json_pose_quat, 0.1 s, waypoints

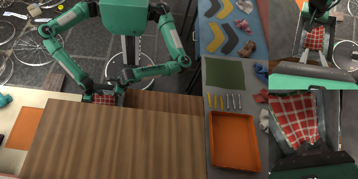R 677 -158 76, 20 0 -98, 98 0 20, 42. L 638 10 204, 8 -44 -89, -100 -1 -9, 34. Base. Camera 1161 221 1277, -46 -7 -88, -14 99 -1
{"right": {"position": [0.677, -0.158, 0.076], "rotation": [0.069, 0.705, 0.703, 0.070], "gripper": 0.042}, "left": {"position": [0.638, 0.010, 0.204], "rotation": [0.129, 0.684, -0.692, 0.191], "gripper": 0.034}, "base": [0.000, 0.000, 0.000]}

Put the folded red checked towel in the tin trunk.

{"right": {"position": [0.684, -0.159, 0.081], "rotation": [0.079, 0.704, 0.701, 0.083], "gripper": 0.062}, "left": {"rotation": [0.126, 0.682, -0.693, 0.194]}}
